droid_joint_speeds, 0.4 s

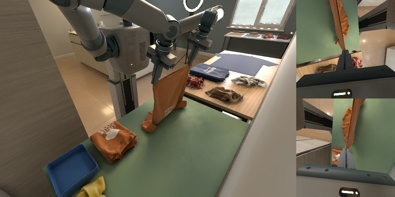R joints 137 31 -131 119 -42 71 149, 431 -166 377, -28 0 -96, 96 0 -28, 2. L joints 113 41 -97 119 124 -93 -13, 429 177 377, -28 0 -96, -96 0 28, 3. Torso joints 739. Base. Camera 841 -615 699, -59 57 -57, 71 70 -4

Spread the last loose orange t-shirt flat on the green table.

[0.19, 0.12, 0.05, 0.14, 0.11, 0.11, 0.04, 1.00, 0.12, -0.03, 0.09, 0.11, 0.18, 0.00, 0.16, 1.00, 0.000, 0.000, 0.000, 0.000]
